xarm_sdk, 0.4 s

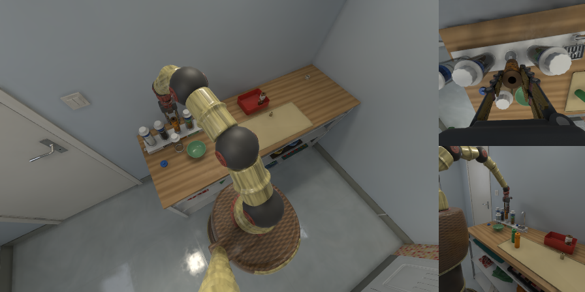R 745 108 198, 1 0 -100, -10 -100 0, 39. Base. Camera 40 162 1055, 41 -23 -88, -48 -88 1
arm.set_servo_cartesian([745.2, 108.0, 197.7, -180.0, -0.4, -5.6])
arm.set_gripper_position(254)
base.move(0.0, 0.0, 0.0)

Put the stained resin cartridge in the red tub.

arm.set_servo_cartesian([679.6, 45.8, 205.4, -180.3, -0.2, -12.2])
arm.set_gripper_position(5)
base.move(0.0, 0.1, 0.0)
